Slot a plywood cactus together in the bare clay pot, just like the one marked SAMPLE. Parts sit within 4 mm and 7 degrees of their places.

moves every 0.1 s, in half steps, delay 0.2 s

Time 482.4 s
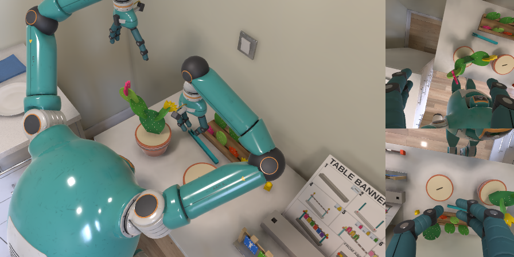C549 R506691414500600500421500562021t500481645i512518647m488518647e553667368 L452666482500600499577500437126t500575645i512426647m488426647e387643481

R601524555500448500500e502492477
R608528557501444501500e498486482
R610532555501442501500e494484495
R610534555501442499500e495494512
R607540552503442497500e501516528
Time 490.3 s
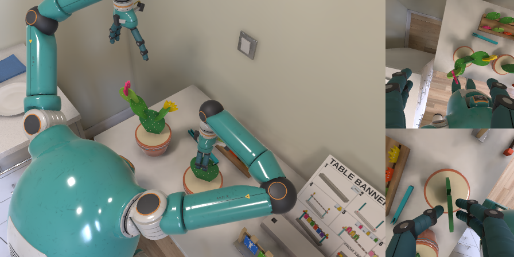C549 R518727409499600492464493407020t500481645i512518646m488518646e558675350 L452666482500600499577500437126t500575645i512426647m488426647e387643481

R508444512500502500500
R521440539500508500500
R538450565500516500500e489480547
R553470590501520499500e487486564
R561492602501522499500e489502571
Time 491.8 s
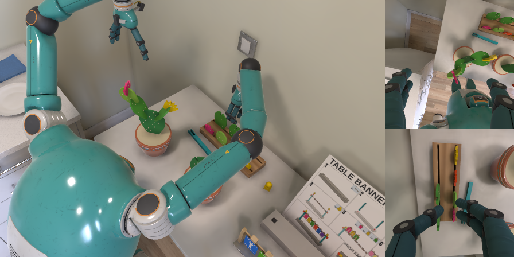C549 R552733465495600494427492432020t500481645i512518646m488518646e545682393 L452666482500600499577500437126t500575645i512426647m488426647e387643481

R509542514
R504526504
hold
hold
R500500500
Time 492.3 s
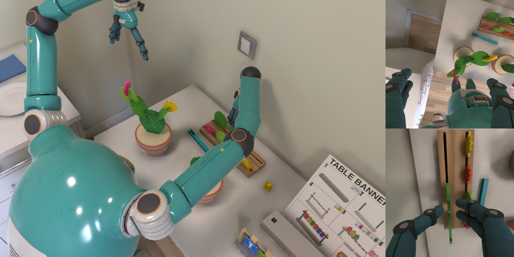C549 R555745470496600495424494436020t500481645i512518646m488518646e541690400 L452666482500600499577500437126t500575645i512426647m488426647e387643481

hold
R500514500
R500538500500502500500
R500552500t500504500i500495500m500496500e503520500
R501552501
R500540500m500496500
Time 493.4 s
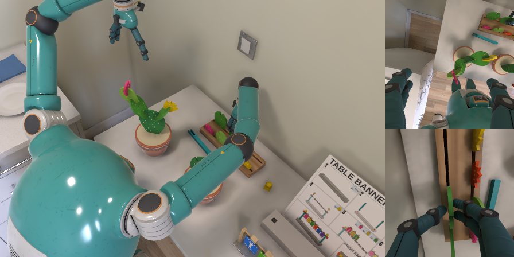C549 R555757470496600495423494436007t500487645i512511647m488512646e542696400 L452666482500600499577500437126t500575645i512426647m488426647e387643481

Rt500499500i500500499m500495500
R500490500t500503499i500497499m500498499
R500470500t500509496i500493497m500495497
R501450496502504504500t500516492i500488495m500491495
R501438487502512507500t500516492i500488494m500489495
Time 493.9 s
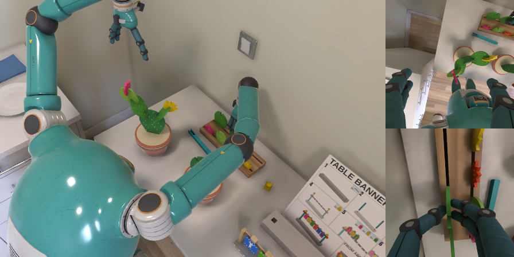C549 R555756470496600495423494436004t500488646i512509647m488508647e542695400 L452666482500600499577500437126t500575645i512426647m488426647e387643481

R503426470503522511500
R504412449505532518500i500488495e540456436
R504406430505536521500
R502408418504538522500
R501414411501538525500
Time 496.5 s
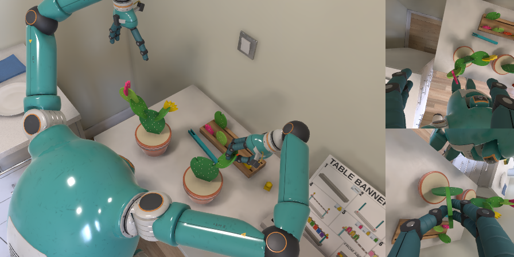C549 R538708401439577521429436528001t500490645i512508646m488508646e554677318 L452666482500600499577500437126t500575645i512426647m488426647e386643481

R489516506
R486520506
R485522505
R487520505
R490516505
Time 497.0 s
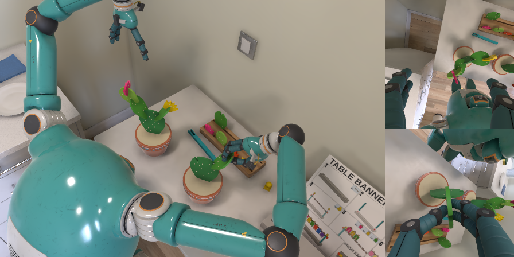C549 R535712402438575520430435529001t500490645i512508646m488508646e554678318 L452666482500600499577500437126t500575645i512426647m488426647e387643481

R493510505
R497504500
hold
hold
hold
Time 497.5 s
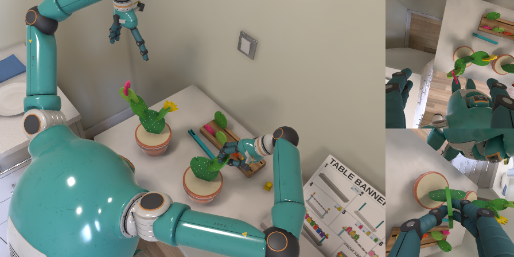C549 R533716403438575520430434529001t500490645i512508646m488508646e554679318 L452666482500600499577500437126t500575645i512426647m488426647e387643481

Rt500507497i500494498m500494498
Rt500499500i500499500m500499500
Rt500498500i500501500m500501500
Rt500498500i500503500m500503500
Rt500497500i500504500m500504500
Rt500493500i500509500m500508500
Rm500507500
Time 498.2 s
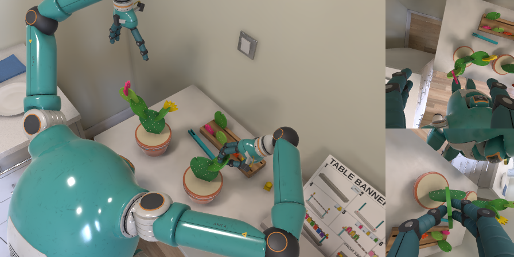C549 R533716403438575520430434529005t500487645i512509647m488510646e554679318 L452666482500600499577500437126t500575645i512426647m488426647e387643481

hold
Rm500503500
hold
R507490498
R520474494
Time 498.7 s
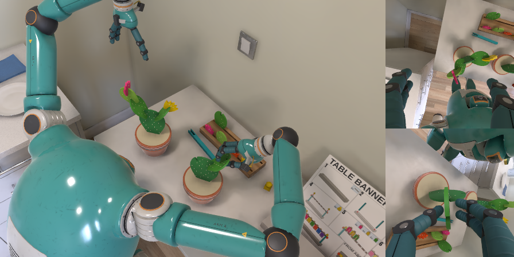C549 R533716403438575520430435529020t500481645i512518647m488518646e554679318 L452666482500600499577500437126t500575645i512426647m488426647e387643481

R528462490500502500500e496488499
R531460490497504500500
R537452501489512498500t500500501
R546442521477526495500
R547442549469538493500
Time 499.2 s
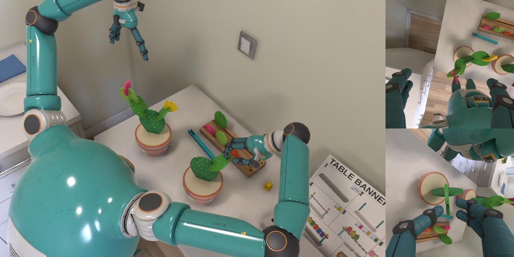C549 R540708401438576521431435532020t500481645i512518647m488518646e554677318 L452666482500600499577500437126t500575645i512426647m488426647e387643481

R546452577466544493500
R535468598467546491500e513476616
R523486608467548491500e502474616
R513502613468550490500e492476612
R504518613470552488500
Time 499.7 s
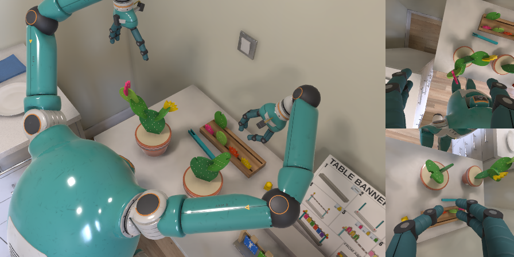C549 R551695420452586518447455572020t500481646i512518647m488518646e558673340 L452666482500600499577500437126t500575645i512426647m488426647e387643481

R496530611474552487500
R491540606477552487500
R487550605478554488500
R483556601480554487500
R480562596482556487500e461506584
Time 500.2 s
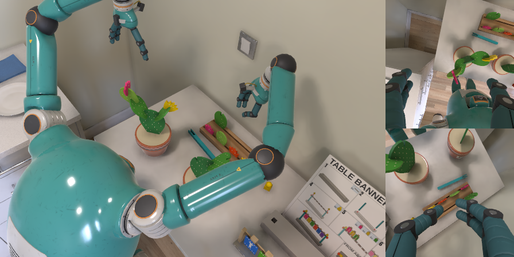C549 R551702449469594513486482597020t500481646i512518647m488518646e553669370 L452666482500600499577500437126t500575645i512426647m488426647e387643481

R478568591484556485500e455510584
R477574587487556485500e452516581
R475580583489556485500
R476586573491554483500
R477588563492552485500
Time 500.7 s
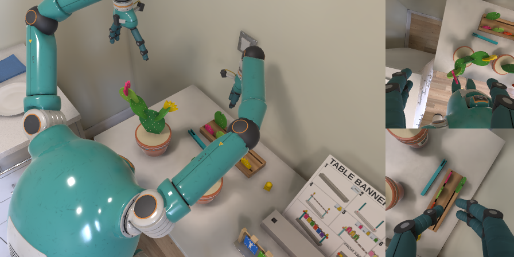C549 R545720474487599509536496593020t500481646i512518647m488518646e541671394 L452666482500600499577500437126t500575645i512426647m488426647e387643481

R481580550497548486500
R486570533498540487500
R492556520498530490500
R496540510500520494500
R497524503500510497500
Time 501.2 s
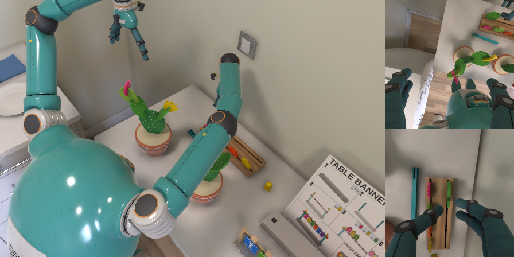C549 R540741488503600505572494570020t500481646i512518647m488518646e528682410 L452666482500600499577500437126t500575645i512426647m488426647e386643481

hold
hold
hold
R500524500501500499500
R500548500501502499500t500505500i500495500m500496500e506514500
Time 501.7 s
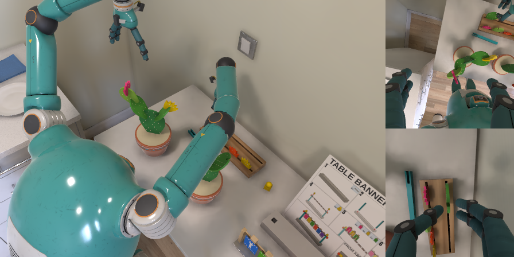C549 R540745488506600505576493564020t500481646i512518647m488518646e527685412 L452666482500600499577500437126t500575645i512426647m488426647e386643481

R499556499t500506500i500494500
R499548499t500506500i500494500m500495500
R499530499t500506499i500494499m500495500
Rt500506500i500494500m500495500
Rt500505500i500495500m500495500
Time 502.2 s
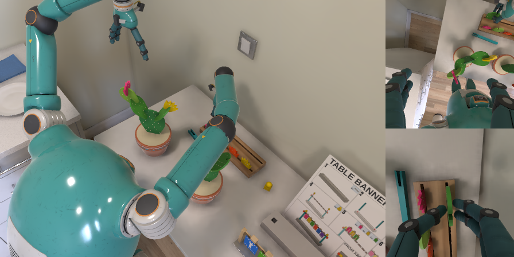C549 R540757488506600505577492564008t500487646i512512647m488513646e528689411 L452666482500600499577500437126t500575645i512426647m488426647e386643481

Rt500500499i500499500m500495500
Rt500502499i500498499m500499500
Rt500508496i500494497m500496498
R501496501t500515494i500489496m500493496
R500480500t500518491i500487494m500489494
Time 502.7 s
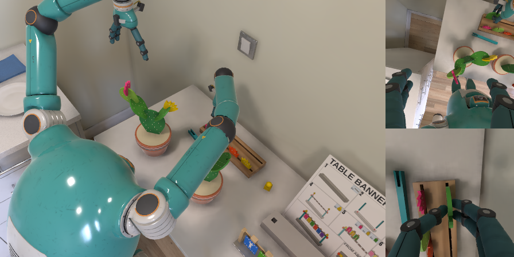C549 R540757488506600505577492564003t500489646i512509647m488510647e528689411 L452666482500600499577500437126t500575645i512426647m488426647e386643481

R497460500500498500500t500516492i500487494
R497444497497490497500i500486494m500488495
R493436496495478493500
R483420489493464490500
R469408480488454489500e490436490
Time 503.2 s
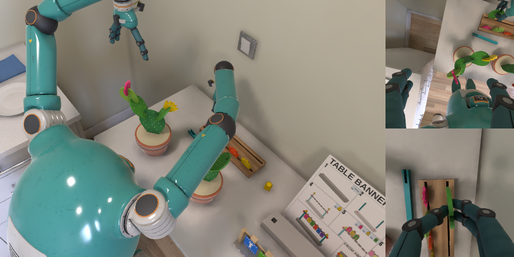C549 R539748488508600504573491568001t500492645i512509647m488510646e528685411 L452666482500600499577500437126t500575645i512426647m488426647e386643481

R461406472487448488500e492432485
R453410465485446489500e495432479
R449414458483448489500
R446418453483448489500
R443428447481448491500
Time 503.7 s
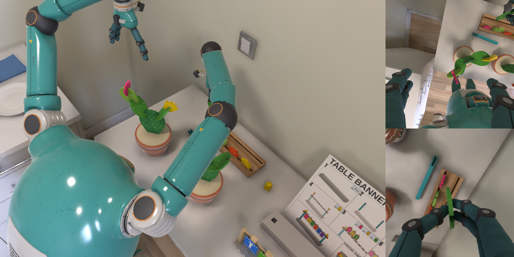C549 R530723481518598500534494594001t500492645i512509647m488510646e526669407 L452666482500600499577500437126t500575645i512426647m488426647e387643481

R442430441480448492500
R441438434477450492500e492452471
R439444430477450492500e490452469
R439452425476450494500e493458469
R440462420476450494500e495464470
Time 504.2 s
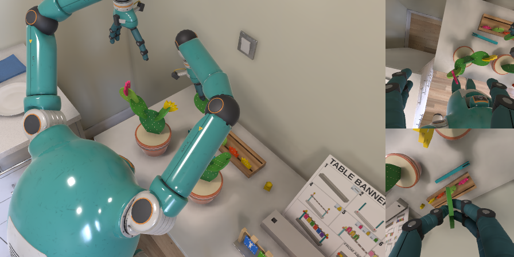C549 R514704464529595493485511598001t500492645i512509647m488510646e525654399 L452666482500600499577500437126t500575645i512426647m488426647e387643481

R443472415474450495500
R444480410473452497500
R450492407472452495500
R457508405470454497500e505486477
R471524411472456498500e503482473
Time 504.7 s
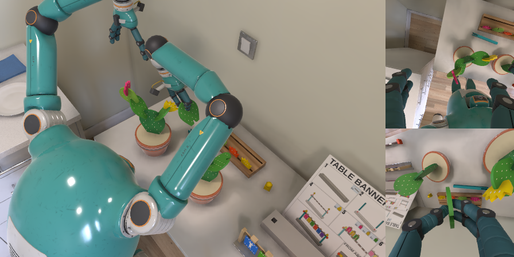C549 R499695440539591488444534575001t500492645i512509647m488510646e524645391 L452666482500600499577500437126t500575645i512426647m488426647e387643481

R484536417472460498500e505484474
R499542436474468498500e511498485
R508544459480474501500e517514497
R513536477485482502500
R512524487489488500500
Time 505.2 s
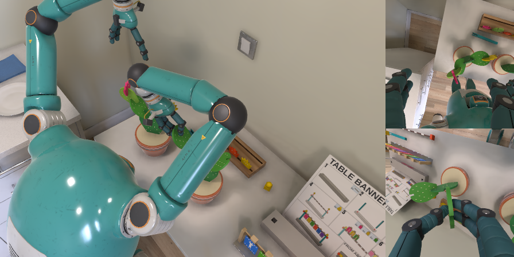C549 R495703419548586483423551539001t500492645i512509647m488510646e526641384 L452666482500600499577500437126t500575645i512426647m488426647e387643481

hold
R501504499
hold
hold
R506502500501504501500
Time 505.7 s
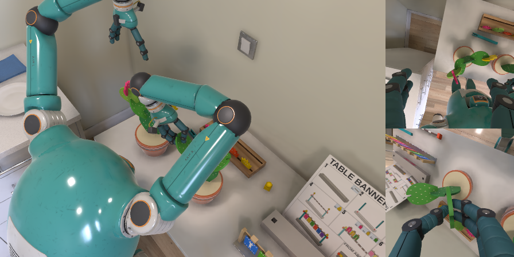C549 R497708416549585481420553530001t500492645i512509647m488510646e529644385 L452666482500600499577500437126t500575645i512426647m488426647e387643481

R513504498501508501500
R513508498501506501500
R510510498
R510514495
R513518495
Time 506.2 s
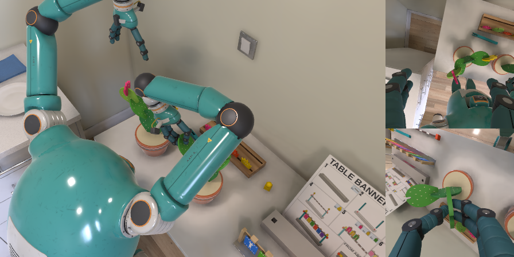C549 R500709416548586480421552533001t500492645i512509647m488510646e531645384 L452666482500600499577500437126t500575645i512426647m488426647e387643481

R514522494
R514522494
R513518495
R508514497
R504508498
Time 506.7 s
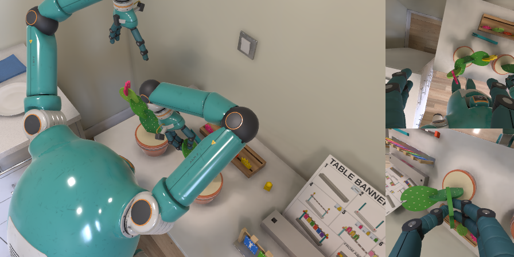C549 R503714414548586480421552533001t500492645i512509647m488510646e534648383 L452666482500600499577500437126t500575645i512426647m488426647e387643481

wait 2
Rt500507497i500493497m500494498
Rt500500501i500499500m500499500
Rt500499500i500501500m500501500
Rt500498500i500503500m500503500
Rt500497499i500504500m500504500
Rt500491500i500509500m500508500
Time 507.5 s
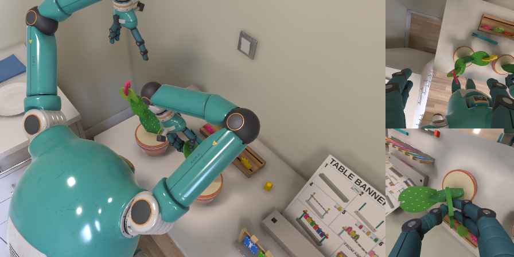C549 R504716414548586480421552533004t500490646i512510647m488511647e535649382 L452666482500600499577500437126t500575645i512426647m488426647e387643481

Rt500492500i500507500m500506500
hold
hold
hold
R494490503
R482474508
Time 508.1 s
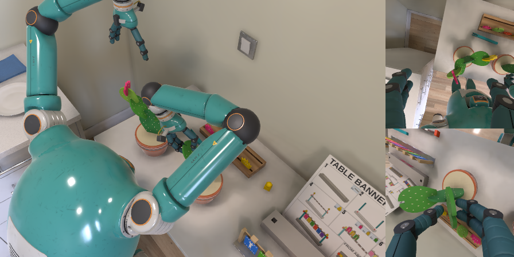C549 R504716414548586480421552533020t500481645i512518647m488518646e535649382 L452666482500600499577500437126t500575645i512426647m488426647e387643481

R472464512500502500500
R469460513501504501500e471474508
R477452522508512500500
R490438540518528501500
R515436555526540502500
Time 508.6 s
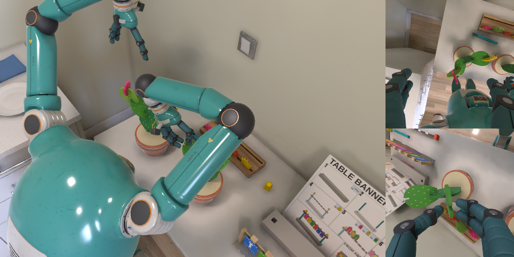C549 R498707417547586481422551536021t500481645i512519647m488518646e529643384 L452666482500600499577500437126t500575645i512426647m488426647e386642481

R545444566528546502500
R571466565530548503500e512502484
R590492556530550503500e525512479
R598514544528552502500e536522479
R600534533527550503500e543530477
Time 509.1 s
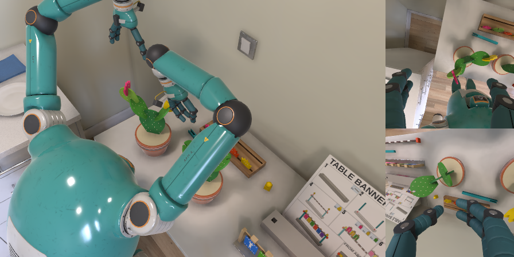C549 R505694431539591484440538571021t500481645i512519647m488518646e529642381 L452666482500600499577500437126t500575645i512426647m488426647e386643481

R597550522526550505500e544532473
R592564512526552505500
R586570504524552506500
R581576498521552506500
R578580496520552508500
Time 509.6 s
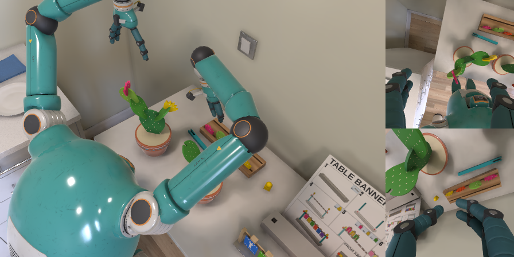C549 R532705440528595491482514597021t500481645i512519647m488518646e540650375 L452666482500600499577500437126t500575645i512426647m488426647e386643481

R572584493520552508500e533538468
R567588489519554509500
R562592486517554511500
R555594485515552511500
R546592485515550511500
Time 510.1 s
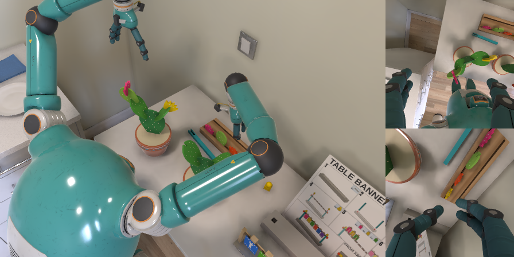C549 R552727439517598498532497595021t500481645i512519647m488518646e550662367 L452666482500600499577500437126t500575645i512426647m488426647e386643481

R535582489513544509500e516534485
R522570491509538508500e511526491
R513554495506528508500e507520495
R507540495503518506500
R504522498503510503500
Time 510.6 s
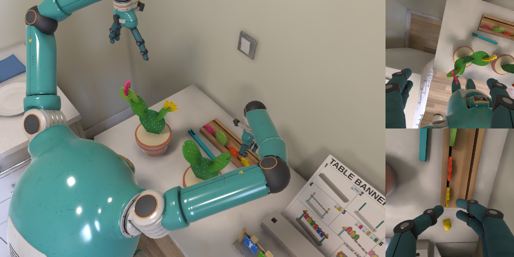C549 R563751436508600504570492571021t500481645i512519647m488518646e556673362 L452666482500600499577500437126t500575645i512426647m488426647e386642481

R500508500503504500500
hold
hold
hold
R499518501
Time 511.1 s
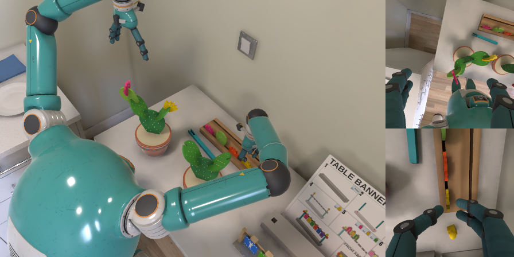C549 R564757436506600505577492563021t500481645i512519647m488518646e557675362 L452666482500600499577500437126t500575645i512426647m488426647e386643481

R497536500t500504500i500495500m500496500
R497542500t500505500i500494500m500495500
R499538499t500505500i500494500
R500522500t500505500i500494500m500495500
Rt500505500i500494500m500495500
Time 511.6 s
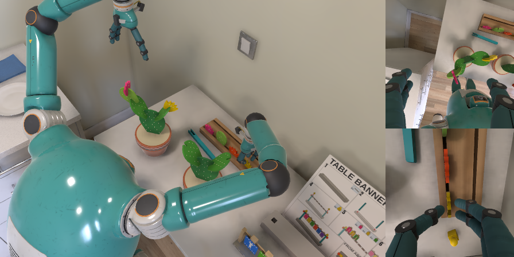C549 R563763436506600505577493564015t500484646i512515647m488516647e557678363 L452666482500600499577500437126t500575645i512426647m488426647e387643481

Rt500505500i500494499m500495500
Rt500505500i500494499m500495500
Rt500500499i500499499m500495500
Rt500504498i500496498m500497499
R500498500t500511495i500491496m500493496
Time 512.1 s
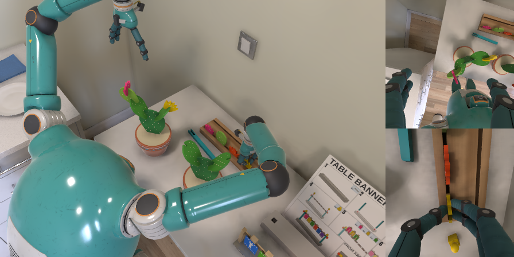C549 R563766436506600505577492564003t500489646i512509647m488510647e558679363 L452666482500600499577500437126t500575645i512426647m488426647e387643481

R500480500t500517492i500487495m500490495
R497458500t500517492i500487495m500489495
R493442502i500487494m500489495
R485432502e491464492 Le500500500
R463416504498496496500
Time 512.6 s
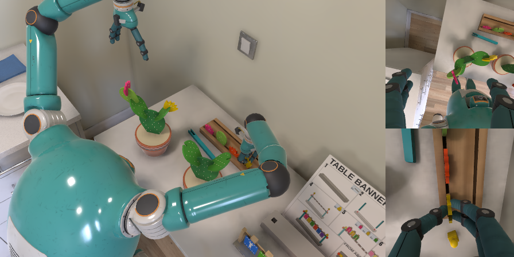C549 R563761436506600505577492564001t500490645i512508647m488509646e557677362 L452666482500600499577500437126t500575645i512426647m488426647e387643481

R442402507495490490500
R431400507491486483500
R422402507488482478500e466438528
R417406505488480475500e459436536
R412410503485480475500e454438541
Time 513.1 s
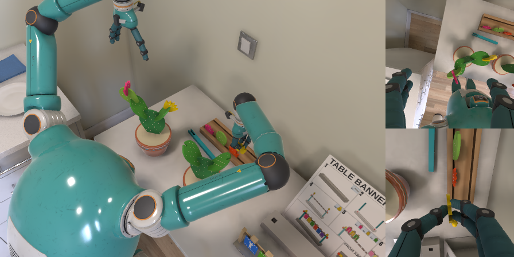C549 R552737437513599503572488569001t500491645i512508647m488509646e553665362 L452666482500600499577500437126t500575645i512426647m488426647e387643481

R409412501484480477500e447440546
R407416498484480477500e441442546
R403422492482480478500e434444545
R401426490482482478500e427444544
R397434481479482478500e422450543
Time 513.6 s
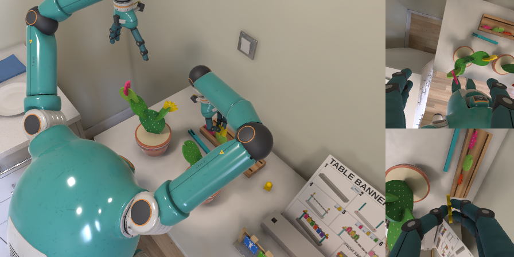C549 R526710436539592495551483584001t500491645i512508647m488509646e536645375 L452666482500600499577500437126t500575645i512426647m488426647e387643481

R396444474479482478500e418452539
R398466463481484480500e421460533
R406484454481486482500e427468526
R434510450485490489500
R461526453491496495500
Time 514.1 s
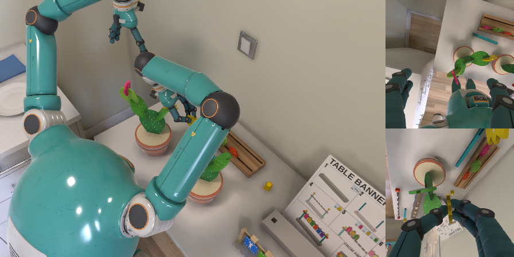C549 R501696430557581488535489593001t500491645i512508647m488509646e518634383 L452666482500600499577500437126t500575645i512426647m488426647e387643481

R485530467
R498526482500500500500
R502514491
R501504496
hold
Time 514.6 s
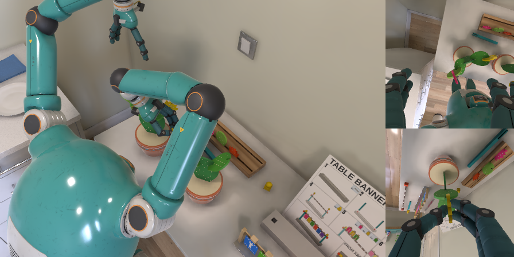C549 R492701419563576486530493595001t500491645i512508647m488509646e512632385 L452666482500600499577500437126t500575645i512426647m488426647e387643481

hold
R503504500500504500500
R506508500501508499500
R506510500
R507510498
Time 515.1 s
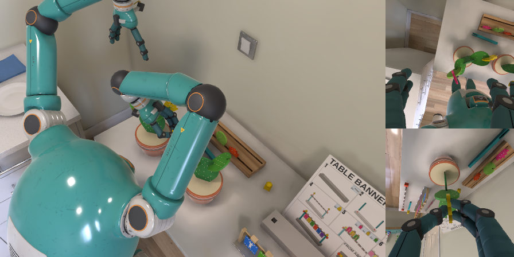C549 R492702419563577485531493595001t500491645i512508647m488509646e512632385 L452666482500600499577500437126t500575645i512426647m488426647e387643481

R513514495
R514518494
R515520495
R515520495
R514516494
